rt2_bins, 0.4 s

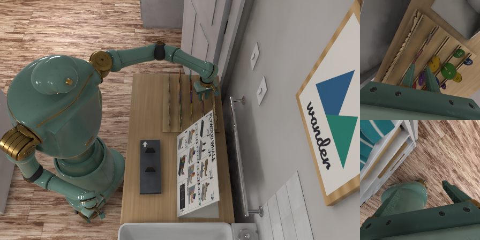R 320 -221 610, 0 0 -100, 0 -100 0, 110. L 518 491 934, 0 -2 -100, -62 -79 1, 26. Base. Camera 842 -410 2200, -24 48 -85, 85 52 5

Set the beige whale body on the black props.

0 128 128 128 128 128 128 0 134 206 127 130 129 73 196 128 128 128
